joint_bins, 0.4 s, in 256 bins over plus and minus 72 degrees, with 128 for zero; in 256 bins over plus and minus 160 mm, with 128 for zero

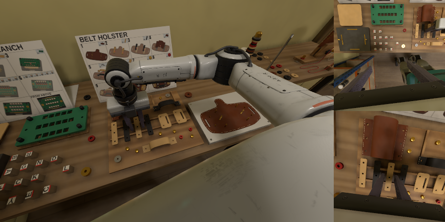R joints 78 19 -86 94 -101 91 83, 441 -36 21, 0 0 -100, -13 -99 0, 35. L joints 142 68 -100 117 127 -114 56, 300 309 314, 0 0 -100, 0 -100 0, 128. Torso joints 369. Base. Head -25 52. Camera 138 -32 474, 56 -26 -79, -43 -90 0

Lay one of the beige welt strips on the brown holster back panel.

128 128 128 128 128 128 128 1 128 128 128 128 128 128 128 255 128 128 128 128 128 128
